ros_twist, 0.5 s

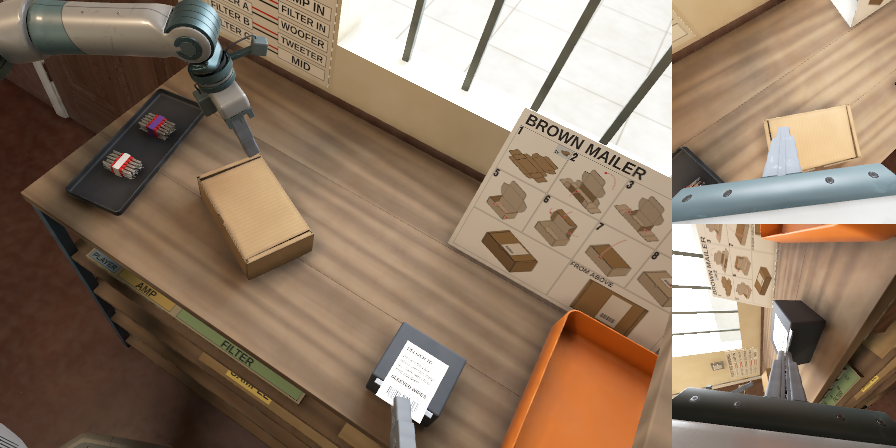R 599 -214 88, 63 69 -36, -37 -14 -92, 0. L 665 308 132, 23 -18 -96, -14 -98 15, 0. Base. Camera 334 -271 888, 40 39 -83, 79 -60 10

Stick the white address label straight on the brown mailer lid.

right_twist: {linear: {x: -0.017, y: 0.023, z: 0.100}, angular: {x: 0.00, y: 0.00, z: -0.03}}
right_gripper: {position: 0.000}
left_twist: {linear: {x: 0.001, y: 0.000, z: 0.000}, angular: {x: 0.00, y: 0.00, z: 0.00}}
left_gripper: {position: 0.000}
cmd_vel: {linear: {x: 0.000, y: 0.000}, angular: {z: 0.000}}
